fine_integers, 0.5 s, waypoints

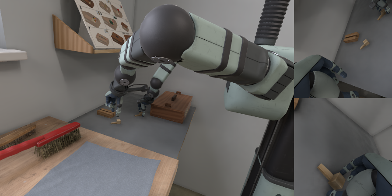R 558 -201 816, 0 -1 -100, 75 -67 0, 23, tips 12 15 105, 12 64 105, 5 37 62, -8 34 56. L 526 167 971, 1 -1 -100, -82 58 -1, 20, tips 13 -17 104, 13 -62 105, 5 -36 62, -8 -34 56. Base. Camera 192 710 1259, 33 -89 -32, -92 -38 10
55832,-20055,81594,28648,12804,-83,2302,1229,1454,10451,1234,6367,10525,512,3666,6217,-842,3377,5551,52584,16696,97124,-14412,27879,-134,1991,1266,-1678,10449,1258,-6226,10530,541,-3633,6232,-829,-3388,5573,0,0,0

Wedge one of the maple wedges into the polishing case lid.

55817,-20032,81533,28650,12800,-87,0,1386,3130,10206,1442,4697,10289,585,3673,6240,-841,3377,5496,52600,16700,97114,-14417,27885,-132,1977,1270,-1651,10458,1206,-6288,10534,537,-3656,6165,-828,-3388,5583,-17,8,2
